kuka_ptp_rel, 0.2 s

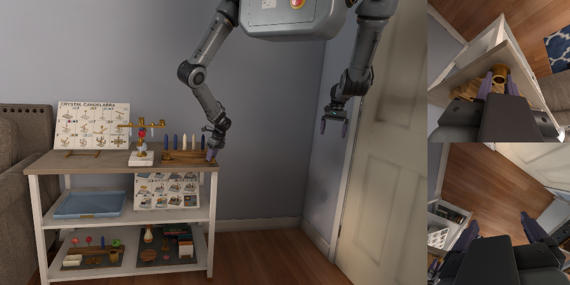R joints 25 -10 -21 60 -2 -86 26, 533 -33 948, 0 0 -100, 0 -100 0, 94. L joints -30 20 3 83 -2 -56 -76, 176 467 779, -2 31 -95, -100 -8 0, 30. Torso joints 659. Base. Camera -938 -453 1225, 75 61 -24, 64 -77 5

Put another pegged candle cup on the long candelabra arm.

L: PTP_REL {A1 -0.92, A2 -0.12, A3 0.83, A4 1.56, A5 -0.40, A6 -0.86, A7 0.34}
L: GRIP(16.7)
